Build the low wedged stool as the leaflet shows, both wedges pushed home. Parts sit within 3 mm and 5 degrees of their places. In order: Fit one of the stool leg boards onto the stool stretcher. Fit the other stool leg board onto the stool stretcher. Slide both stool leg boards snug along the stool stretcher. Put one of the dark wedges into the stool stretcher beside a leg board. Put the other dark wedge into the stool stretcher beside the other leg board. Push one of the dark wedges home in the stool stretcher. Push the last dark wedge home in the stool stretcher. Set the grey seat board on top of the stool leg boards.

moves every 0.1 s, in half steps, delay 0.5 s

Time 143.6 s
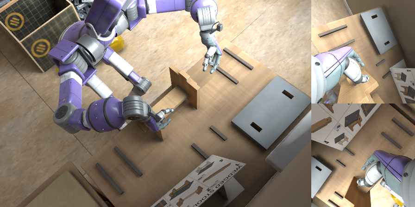C562 R481773373567549556472586458020t515523624i515571625m506543574r490540566e388757369 L524780430466548419444421477019t515477624i515429625m506456574r490460566e513777526

R500500500 L500500500500500500500
hold
R501500504502502500500
R500496524509506506500
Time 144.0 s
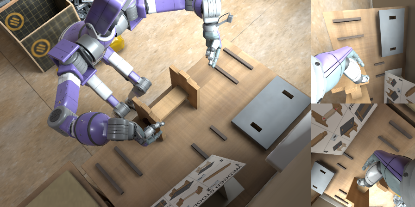C562 R472770360570541558474591466020t515523624i515571625m506543574r490540566e382759368 L527771432478539411474409467019t515477624i515429625m506456574r490460566e514773523

R498492546518510515500
R495488572528514523500
R495488586536516527500
R494488576532514524500
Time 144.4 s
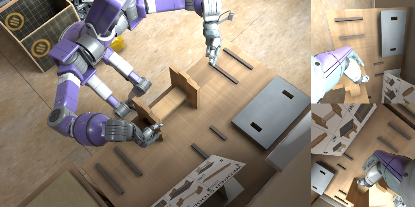C562 R472770360570542558474591466020t515523624i515571625m506543574r490540566e382759368 L527770432479539410475409467019t515477624i515429625m506456574r490460566e514773523

R496492556523510518500
R498496532514504511500e504490503
Re500492502
hold
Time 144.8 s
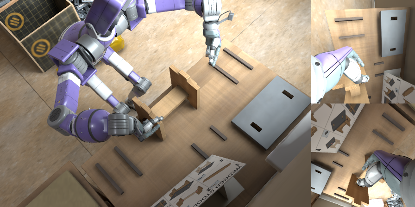C562 R471768371570541558461591483020t515523624i515571625m506543574r490540566e384757368 L527770432479539410474409467019t515477624i515429625m506456574r490460566e514773523

R500500498500500500500
R496500497498498500500t500503500i500499500
R484496487491492496500
R470490474481484493500t501508499i501494499m500500499r500500499
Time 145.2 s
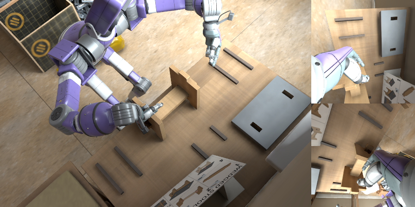C562 R471767381569540560451587499020t515523624i515571625m506543574r490540566e385756369 L527770432479539410474409467019t515477624i515429625m506456574r490460566e514773523

R459490466470472488500t500502500i500497500m500500501r499500500
R455496467460462487500t500505499i500496500m500501500r500500499
R456502476452458483500t499498501i499501501m500500501r500500501
R462508487453458481500t500503500i500498500r501500500
